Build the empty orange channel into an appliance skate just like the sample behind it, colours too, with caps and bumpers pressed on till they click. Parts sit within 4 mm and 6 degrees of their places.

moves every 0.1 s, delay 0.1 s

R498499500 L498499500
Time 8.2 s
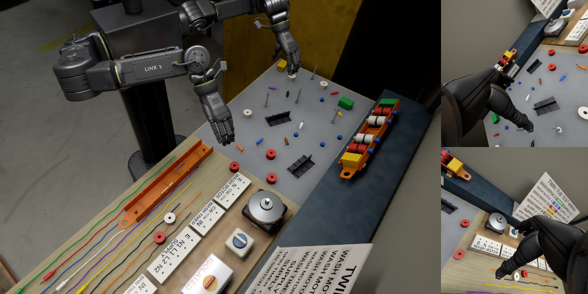C553 R499650383500600500556500417080t513490603i518589604m503590605r489590602l476588586e410612390 L554656466500600500444500583081t513510603i518411604m503410605r489410602l476412586e536641555

B499502494
B498505479
B496510461
L499499501 B494514448
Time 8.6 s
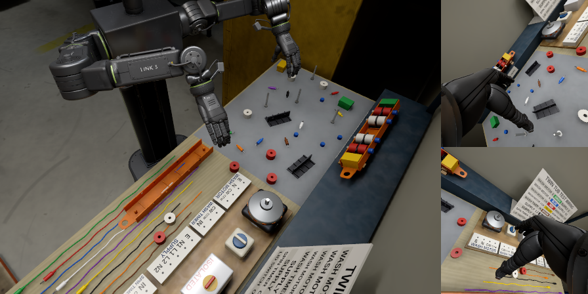C553 R493649380500600500551500414080t513490603i518589604m503590605r489590602l476588586e405611392 L553656459500600500449500586081t513510603i518411604m503410605r489410602l476412586e540641549

B493516443
R499499502 B494514446
B495511457
B497506475
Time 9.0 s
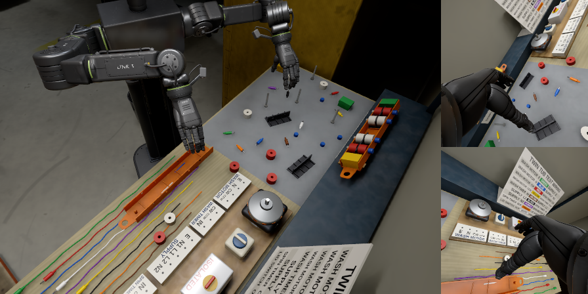C553 R478649375500600500537500407080t513490603i518589604m503590605r489590602l476588586e392612401 L549656445500600500463500593081t513510603i518411604m503410605r489410602l476412586e550641535

hold
hold
hold
hold
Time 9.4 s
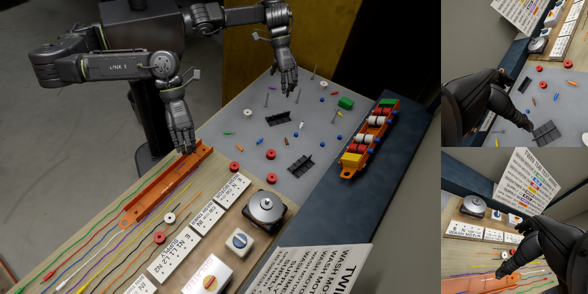C553 R476650374500600500535500406080t513490603i518589604m503590605r489590602l476588586e391612402 L549656443500600500465500594081t513510603i518411604m503410605r489410602l476412586e551641534

hold
hold
L501500500500499501500
L503501498499497502500
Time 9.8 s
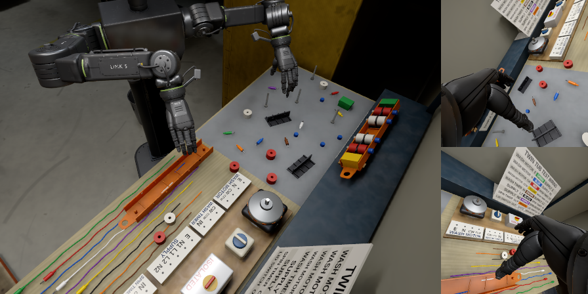C553 R476649375500600500535500406080t513490603i518589604m503590605r489590602l476588586e391611402 L549656443500600500464500593081t513510603i518411604m503410605r489410602l476412586e550641534

L507503497499495504500
Re500501500 L511505496499493506500e501503497
L516509496499491508500e501505497
L520512495499488509500e500508495
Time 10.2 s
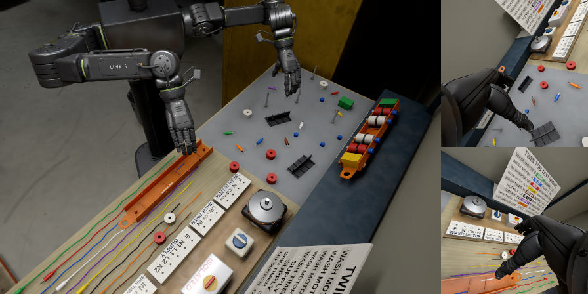C553 R476650375500600500535500406080t513490603i518589604m503590605r489590602l476588586e391612402 L552658441494600499458499591081t513510603i518411604m503410605r489410602l476412586e551642533

L525516495499486511500e501508494
L528519495500483512500e501509495
L531524495500482513500e501510494
L532528495501480513500e502508490
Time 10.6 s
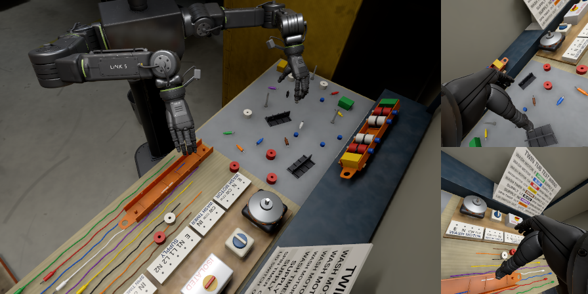C553 R476649375500600500535500406080t513490603i518589604m503590605r489590602l476588586e391611402 L560664440481598496445492583081t513510603i518411604m503410605r489410602l476412586e551645532

L534531494502479513500e502510489
L535534494503477513500
L535537494503477513500e503507484
L536539495504476512500e503506483
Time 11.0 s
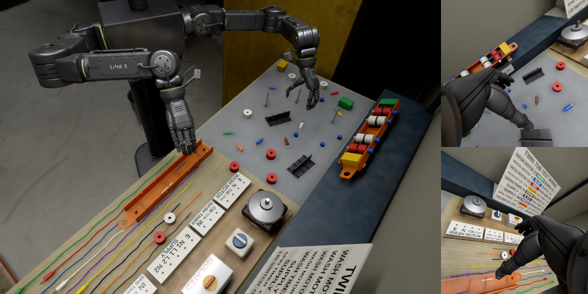C553 R476649375500600500535500406080t513490603i518589604m503590605r489590602l476588586e391611402 L571674437467594493429480567081t513510603i518411604m503410605r489410602l476412586e552648528

L536539496505476510500e503506481
L537538497506475508500e503505479
L537536499507475506500e504501476
L539533502507475504500e504498476
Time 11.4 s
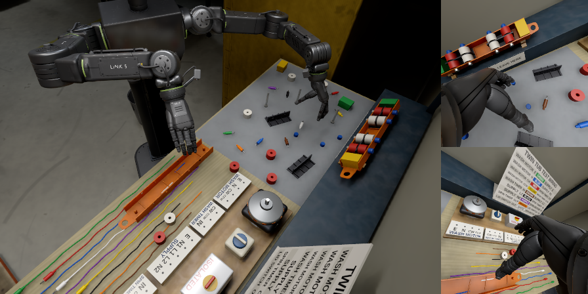C553 R476650375500600500535500406080t513490603i518589604m503590605r489590602l476588586e391611402 L583687436459591489417468546081t513510603i518411604m503410605r489410602l476412586e553649522

L541529506508475501500e503495478
L544523510508475498500e503490479
L546516514508475496500e503487479
L548509519508475494500e503486479
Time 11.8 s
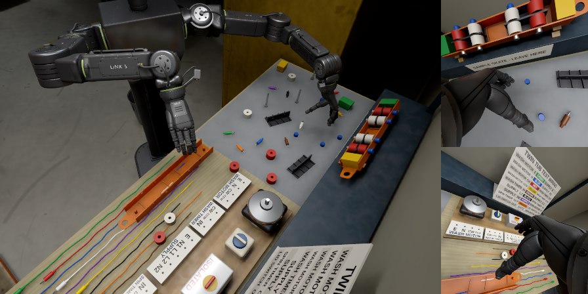C553 R476650375500600500535500406080t513490603i518589604m503590605r489590602l476588586e391611402 L596695438461591486409464519081t513510603i518411604m503410605r489410602l476412586e554647515

L550502525508474492500e502485482
L552499536510472491500e502486483
L552496546513470490500e501485485
L550492554514469489500e501485486
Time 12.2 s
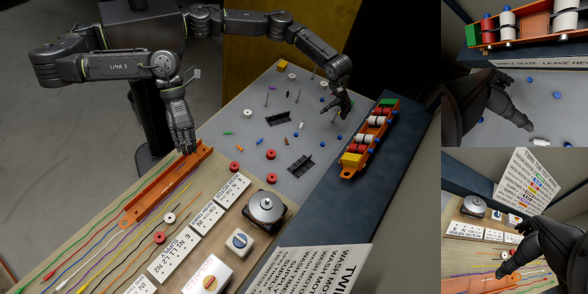C553 R476649375500600500535500406080t513490603i518589604m503590605r489590602l476588586e391611402 L613697447472595486405470488081t513510603i518411604m503410605r489410602l476412586e554642510

Re502499501 L547486558514469488500e500484488
L542480558513471488500e500486488
L536477555511474488500e499487491
L530475551510477488500e499486493
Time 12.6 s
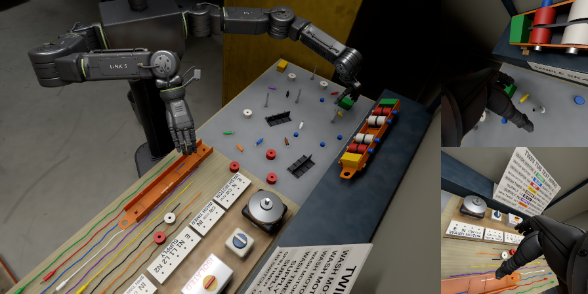C553 R476649375500600500535500406080t513490603i518589604m503590605r489590602l476588586e391611402 L628692465487599493412485456081t513510603i518411604m503410605r489410602l476412586e554637508

L524475544508480489500
L519477536507484491500
L513481528505488493500
L508487519503492495500
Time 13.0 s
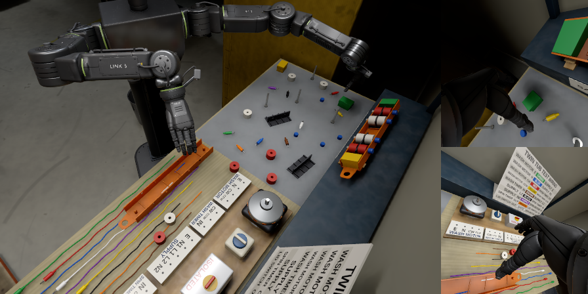C553 R476649375500600500535500406080t513490603i518589604m503590605r489590602l476588586e391611402 L635685477497600498421497439081t513510603i518411604m503410605r489410602l476412586e554634507

hold
hold
hold
hold
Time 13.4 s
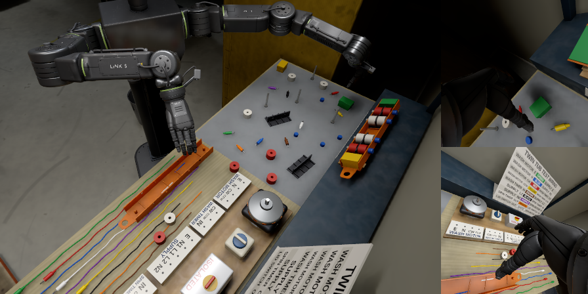C553 R476649375500600500535500406080t513490603i518589604m503590605r489590602l476588586e391611402 L637684480500600500423500436081t513510603i518411604m503410605r489410602l476412586e554634507

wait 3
L496498501
hold
L496497501
hold
hold
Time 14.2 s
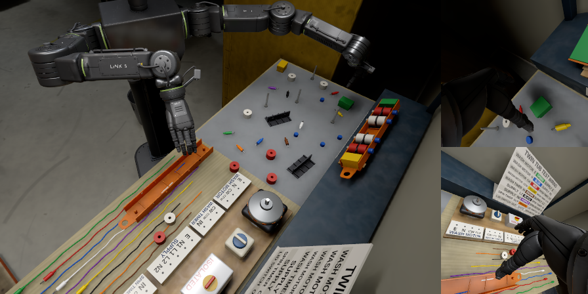C553 R476649375500600500535500406080t513490603i518589604m503590605r489590602l476588586e391611402 L636684480500600500423500436081t513510603i518411604m503410605r489410602l476412586e554634508

hold
L498499501
hold
Li501500500r500509501l500502501
Lm501500500r500536496l502520506
Li502500500m502500500r502554473l505545497
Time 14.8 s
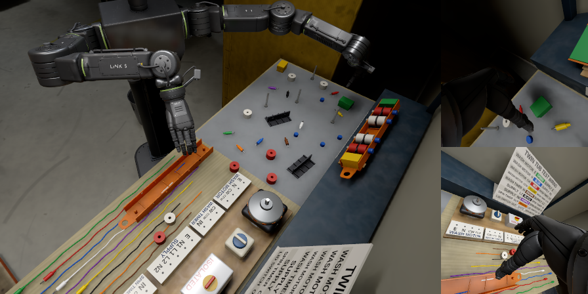C553 R476649375500600500535500406080t513490603i518589604m503590605r489590602l476588586e391611402 L636684480500600500423500436081t513510603i518411604m504410605r489424603l477418589e554634508

Lr502544457l506551473
Lr502520462l503532461
Ll502510471
Ll500500486
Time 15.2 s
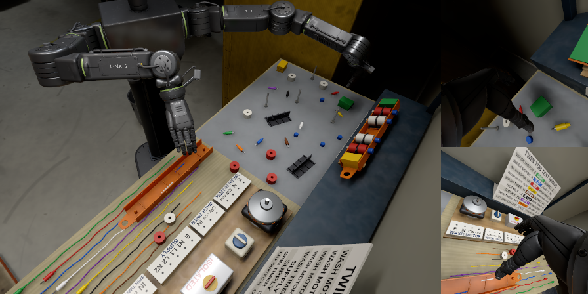C553 R476649375500600500535500406080t513490603i518589604m503590605r489590602l476588586e391611402 L636684480500600500423500436081t513511603i520411604m505410605r491467560l482468555e554634508

Li500501500r500499496
L498506501t500494501i500509501m500506500
L498519501t500489501i500514501m500512500
L498534501t500489501i500514501m500512500
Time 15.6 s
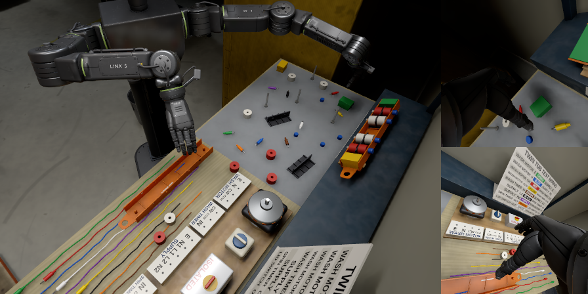C553 R476649375500600500535500406080t513490603i518589604m503590605r489590602l476588586e391611402 L636686480500600500423500436074t513505604i520420605m505416605r491466556l482468551e554635508

L498545501t500488500i500505500m500512500e500514488
Re502503499 L498546501t500495500i500504500m500505500
L498539502t500495500m500504500
L498527502t500490500i500505500m500504500r500500499l501499499
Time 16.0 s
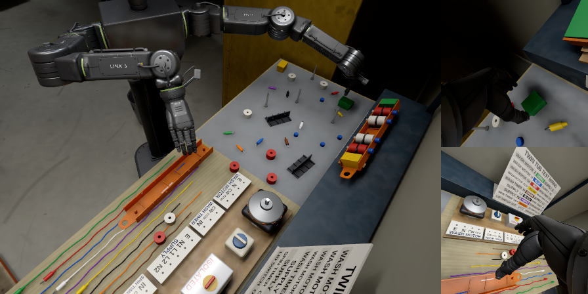C553 R476650375500600500535500406080t513490603i518589604m503590605r489590602l476588586e391611402 L636700480500600500423500436056t513495605i520428606m505427605r491466556l482468551e554639505

Lt500498500i500501500m500502500r500500499
Lt500492500i500504500m500504500
L497501501t500503500i500499500m500499500r500500501
hold
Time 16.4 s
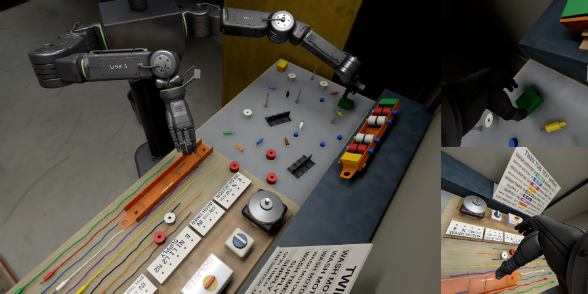C553 R476649375500600500535500406080t513490603i518589604m503590605r489590602l476588586e391611402 L636704480500600500423500436045t513488605i520431606m505430605r492466555l482467550e554641504

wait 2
Li500499500
hold
R498497501 L498496501e500497496
R498491501e502493500 L498490501e500491495
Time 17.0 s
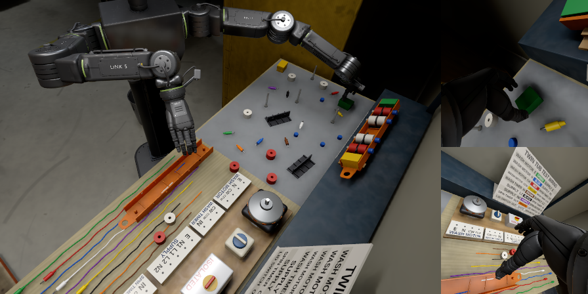C553 R476649375500600500535500406080t513490603i518589604m503590605r489590602l476588586e391611402 L636704480500600500423500436052t513492605i520429606m505428605r492466556l482467550e554641504

R498482501e502484500 L498481501e500483495
R498473501e502476500 L498472501e500476496
R498466501e503470501 L498465501e500470498
R498465501e503469501 L498464501e500470498
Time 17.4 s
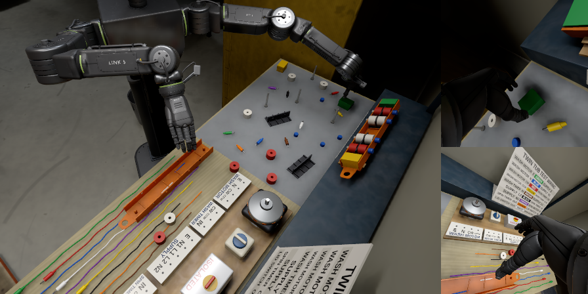C553 R476644375500600500535500406080t513490603i518589604m503590605r489590602l476588586e391605402 L636698480500600500423500436052t513492605i520428606m505428605r492466556l482467550e554634504

R499466501e503470501 L498465501e500470498
R499470501e503472500 L498469501e500472497
R499471500e502472500 L498470501e500472496
R498471500e502472500 L497470501e500472496
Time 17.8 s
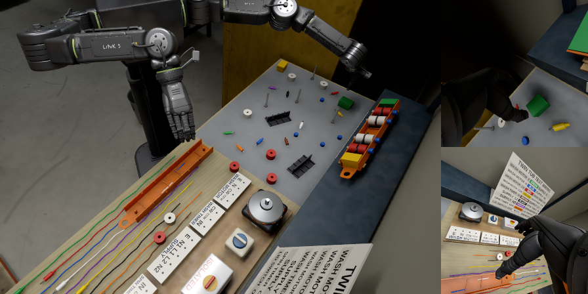C553 R476633375500600500535500406080t513490603i518589604m503590605r489590602l476588586e391595402 L636688480500600500423500436052t513492605i520428606m505428605r492466556l482467550e554624504

R498473501e502473500 L497472501e500474496
R498480501e501477499 L497479501e499478495
hold
L498494501
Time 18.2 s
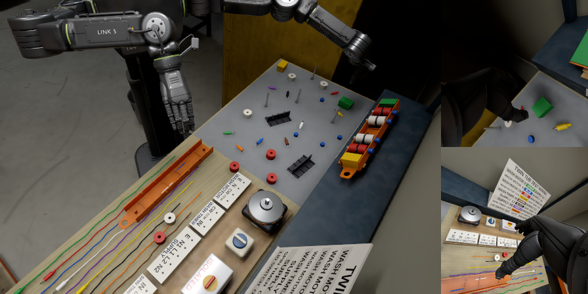C553 R476626375500600500535500406080t513490603i518589604m503590605r489590602l476588586e391588402 L636680480500600500423500436052t513492605i520428606m505428605r492466556l482467550e554617504

hold
hold
R498498501
hold
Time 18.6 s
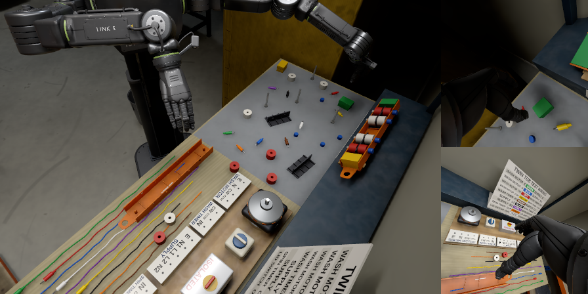C553 R476626374500600500535500406080t513490603i518589604m503590605r489590602l476588586e391587402 L636680480500600500423500436052t513492605i520428606m505428605r492466556l482467550e554616504

hold
B501498503
B507490514
B516478532
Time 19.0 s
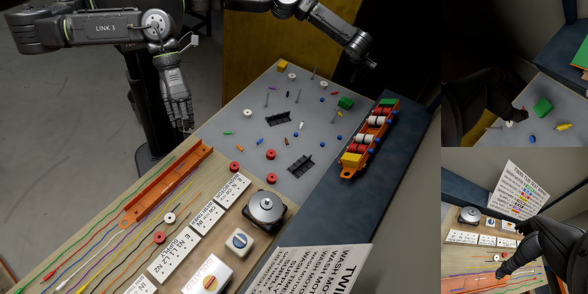C553 R477625375500600500536500407080t513490603i518589604m503590605r489590602l476588586e391587399 L636679481500600500424500435052t513492605i520428606m505428605r492466556l482467550e553616504

B525468548
B530462557
B531460559
B527464553
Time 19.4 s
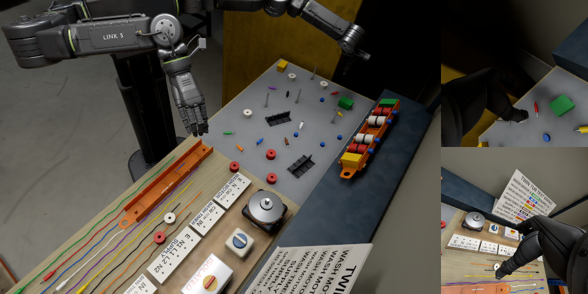C553 R486625368500600500549500413080t513490603i518589604m503590605r489590602l476588586e399587379 L629679496500600500434500425052t513492605i520428606m505428605r492466556l482467550e542616508

L499500504500500500500 B520474540
B511486522
hold
hold
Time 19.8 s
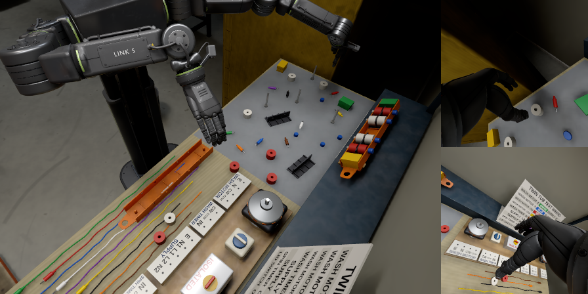C553 R493625364500600500558500418080t513490603i518589604m503590605r489590602l476588586e405587370 L622679506500600500442500419052t513492605i520428606m505428605r492466556l482467550e537616510

L498499502
hold
hold
hold
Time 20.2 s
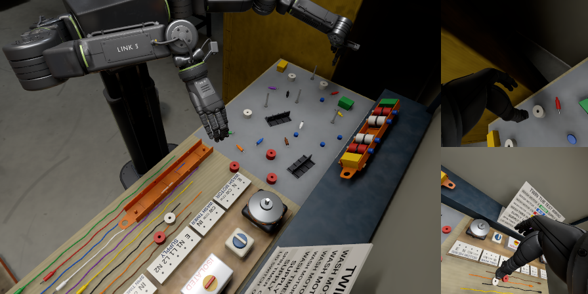C553 R494625366500600500558500418080t513490603i518589604m503590605r489590602l476588586e404587370 L623679508500600500442500419052t513492605i520428606m505428605r492466556l482467550e537616510

hold
hold
hold
hold
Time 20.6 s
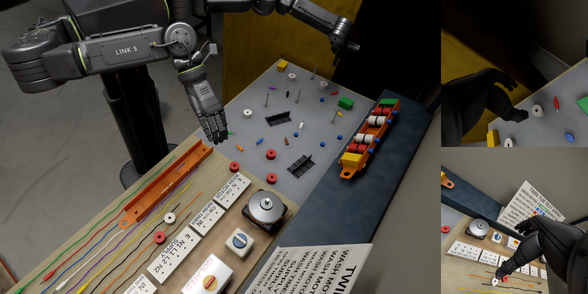C553 R494625365500600500558500418080t513490603i518589604m503590605r489590602l476588586e404587370 L623679507500600500442500419052t513492605i520428606m505428605r492466556l482467550e537616510

hold
L496499501500501500500
L491501506500505500500
L484504512500510500500
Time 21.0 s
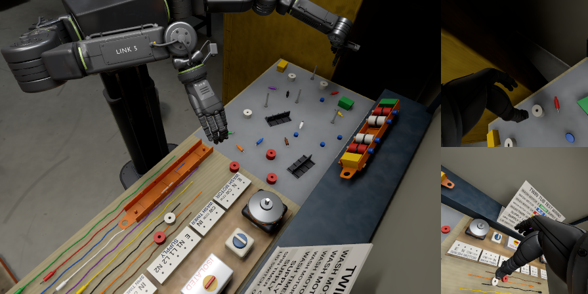C553 R494625365500600500558500418080t513490603i518589604m503590605r489590602l476588586e404587370 L622679507500600500441500419052t513492605i520428606m505428605r492466556l482467550e537616511

L476506518500516500500
L470508522500521500500
L467508524499524500500
L465508525499525500500
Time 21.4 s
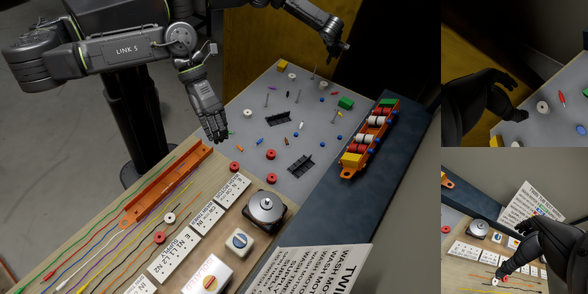C553 R494625365500600500558500418080t513490603i518589604m503590605r489590602l476588586e404587370 L616682513500600501428501430052t513492605i520428606m505428605r492466556l482467550e531616530

L465508525499526500500
L465508525499526500500
L465508526499526500500e459514548
L465507527499526500500e458515543
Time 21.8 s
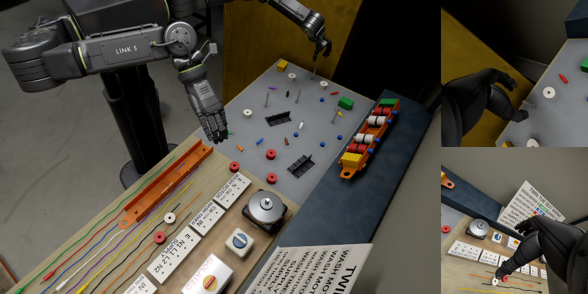C553 R494625365500600500558500418080t513490603i518589604m503590605r489590602l476588586e404587370 L606685521500600500412501453052t513492605i520428606m505428605r492466556l482467550e519620547

L465508527500526500500
L465508527500525500500
L465510527500525500500
L465510527499525501500
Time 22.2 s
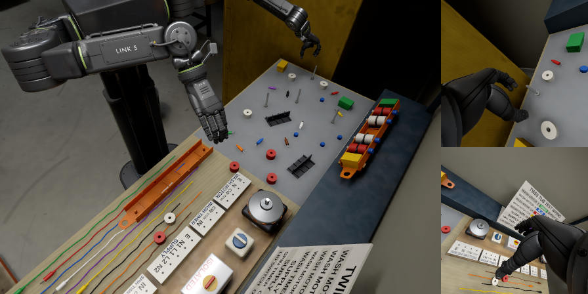C553 R494625365500600500558500418080t513490603i518589604m503590605r489590602l476588586e405587370 L595688529501600501402501479052t513492605i520428606m505428605r492466556l482467550e505623559

L466511527499526501500
L466512527500526500500
L467514526500526500500e472496515
L468516525500525500500e475499512
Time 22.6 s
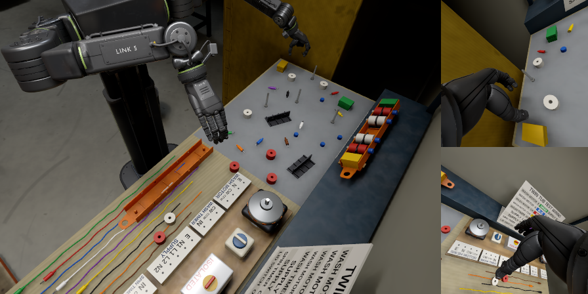C553 R494625365500600500558500418080t513490603i518589604m503590605r489590602l476588586e405587370 L585692537500600500400500507052t513492605i520428606m505428605r492466556l482467550e494622566

L472519523499524500500
L476523520499523500500
L483524514500519499500
L489523508500514499500
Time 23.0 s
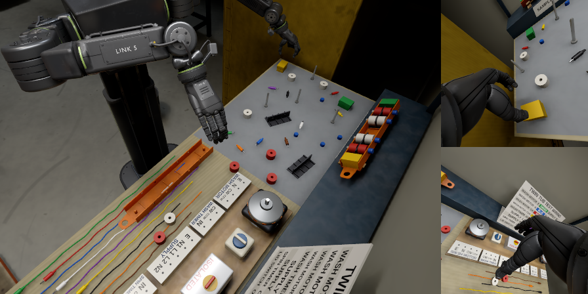C553 R493625365500600500558500418080t513490603i518589604m503590605r489590602l476588586e405587370 L576698544499600500405500532052t513492605i520428606m505428605r492466556l482467550e489624568

L494516504
hold
L498503500
hold
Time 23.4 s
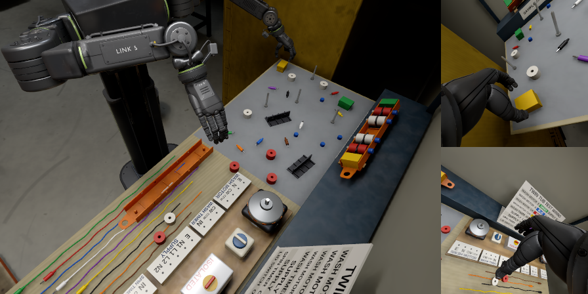C553 R494625365500600500558500418080t513490603i518589604m503590605r489590602l476588586e405587370 L575703545500600500409500541052t513492605i520428606m505428605r492466556l482467550e488627568

hold
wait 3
L499499501
hold
hold
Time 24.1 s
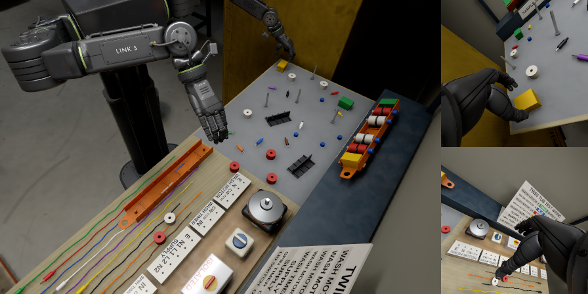C553 R494625365500600500558500418080t513490603i518589604m503590605r489590602l476588586e405587370 L575704545500600500409500541052t513492605i520428606m505428605r492466556l482467550e488627568

L499499500
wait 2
L499504500500504500500
L500510500500509500500
L500515501500511500500
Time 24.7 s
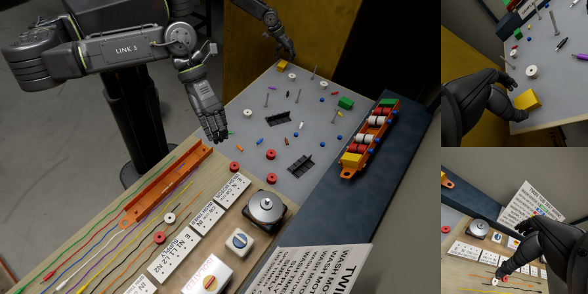C553 R494625365500600500558500418080t513490603i518589604m503590605r489590602l476588586e405587370 L575705545500600500410500544052t513492605i520428606m505428605r492466556l482467550e488629567

L500517500500510500500
L499518500500507500500
L499519500t500498500i500502500m500503500
L499517500t500495500i500504500m500505500
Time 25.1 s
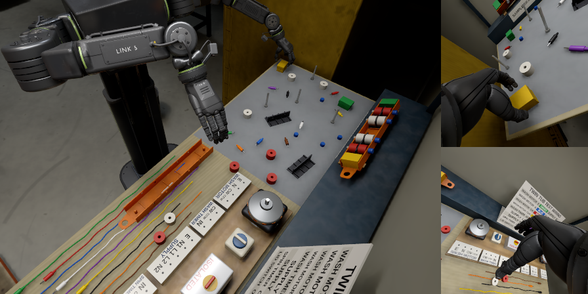C553 R494625365500600500558500418080t513490603i518589604m503590605r489590602l476588586e405587370 L575711545500600500415500552051t513492605i520429606m505429605r492466556l482467550e489635565

L498515500i500504500m500505500
Lt500496500i500504500m500505500
Lt500496500i500505500m500505500
Lt500496500i500505500m500505500
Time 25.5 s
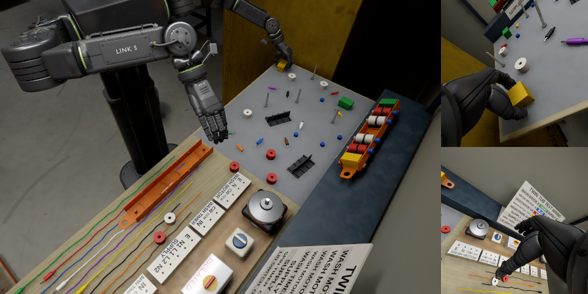C553 R494625365500600500558500418080t513490603i518589604m503590605r489590602l476588586e405587370 L575715545500600500415500552040t513487605i520434606m505435605r492466556l482467550e490638564

Lt500496500i500506500m500505500
Lt500496500i500506500m500505500
Lt500501500i500506500m500501500
Lt500489498i500505499m500504498r500500499
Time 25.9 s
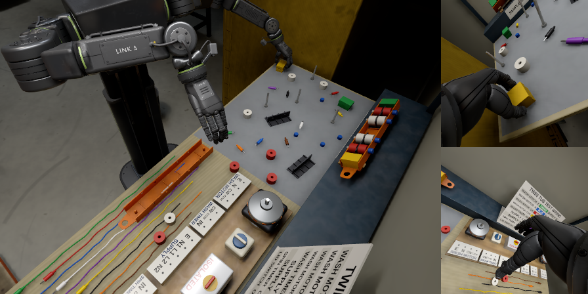C553 R494625365500600500558500418080t513490603i518589604m503590605r489590602l476588586e405587370 L575715545500600500415500552034t513486605i520439606m505439606r492466556l482467550e490638564

Lt502477494i499509497m500509496r500500497l500500498
Lt503468490i498513496m500513495
L499499500t503470490l500500498
L499497499t503470490i498515496m499515495r500500498l500500498
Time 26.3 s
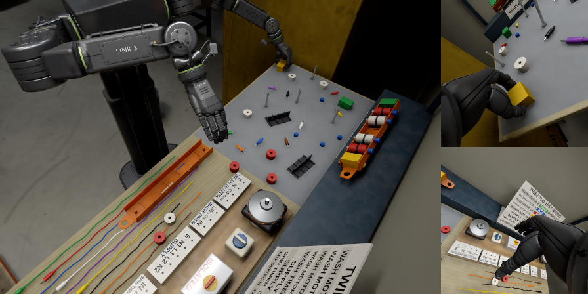C553 R494625365500600500558500418080t513490603i518589604m503590605r489590602l476588586e405587370 L575715545500600500415500552030t513483604i520440605m506440605r492466553l482467548e490638564

L500488496500501500500r500500498
L502477491500503500500r500500498l501500498
L500467477500506500500
L497462461500510500500i499515496r500500498l500499498
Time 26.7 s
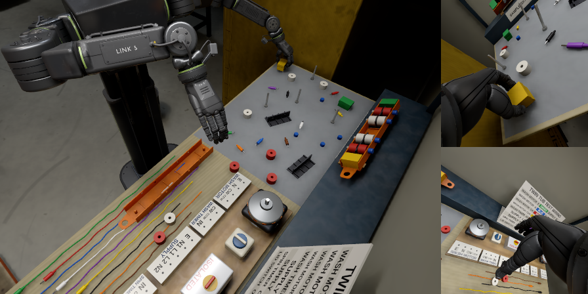C553 R494625365500600500558500418080t513490603i518589604m503590605r489590602l476588586e405587370 L576710543500600500416500554030t513483604i519440605m505440605r492467551l482467546e490635565

L489463447500513500500
L481467439500514500500
L474472434499515500500r500499498l500499498
L468477433499515500500e505483501
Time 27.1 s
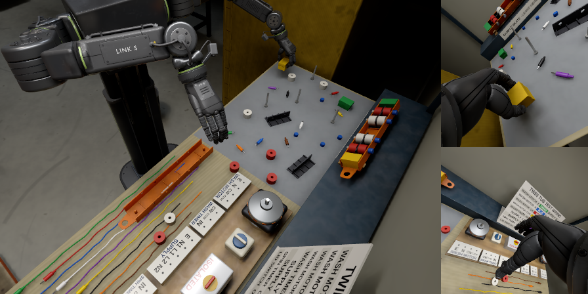C553 R494625365500600500558500418080t513490603i518589604m503590605r489590602l476588586e405587370 L572699525500600501425500566030t513483604i520440605m505440605r492466549l482465544e492626566

L465481432499515500500e505488500
L462483432499515500500e508490498
L461485433499515501500r500499499e511493496
L459487433499515501500e515496493
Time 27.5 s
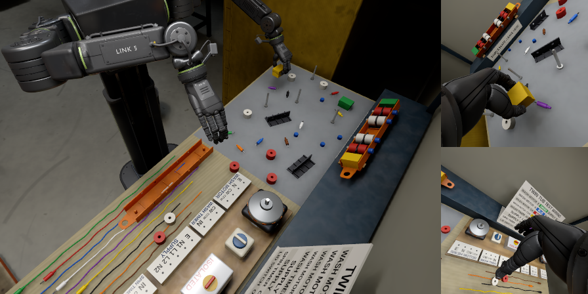C553 R494625365500600500558500418080t513490603i518589604m503590605r489590602l476588586e405587370 L561694504500600501436500577030t513483604i520440605m505440605r492465548l482465543e494622566

L458489434499515501500e518499491
L457490434499515500500e523500487
L456491435499515500500e527503483
L456492435499515500500e532502479
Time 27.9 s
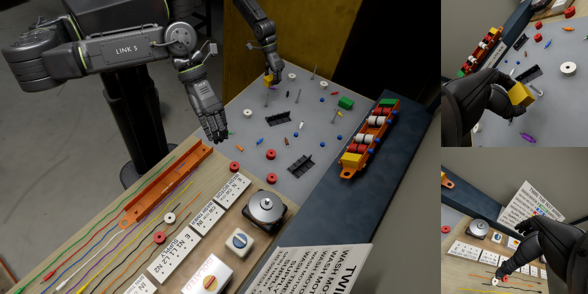C553 R494625365500600500558500418080t513490603i518589604m503590605r489590602l476588586e405587370 L549691483500600500449500586030t513483604i520440605m505440605r492465547l482465542e500622563

L455493435500515500500e537501475
L455494436500515500500e543496468
L455494437500515500500e549489458
L454495437499515500500e551486451
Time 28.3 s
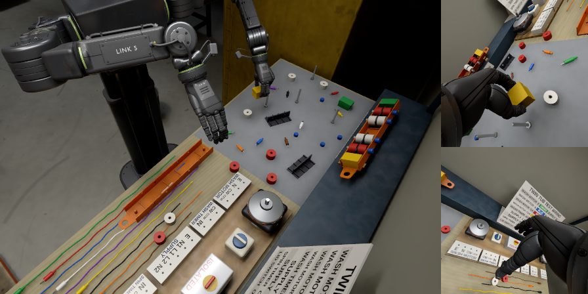C553 R494625365500600500558500418080t513490603i518589604m503590605r489590602l476588586e405587370 L535689463500600501464499593030t513483604i520440605m505440605r492465547l482465542e512621554

L452497437499515501500
L451497437499515501500
L451498438499515501500
L451498438499515500500
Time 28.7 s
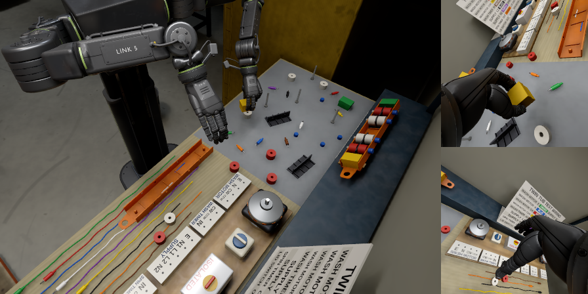C553 R494625365500600500558500418080t513490603i518589604m503590605r489590602l476588586e405587370 L521689443500600501479499598030t513483604i520440605m505440605r492465547l482465542e528618535

L451498438499515500500e533494417
L451499439499515500500e525495413
L451499439499515500500e518494413
L450500440499514500500
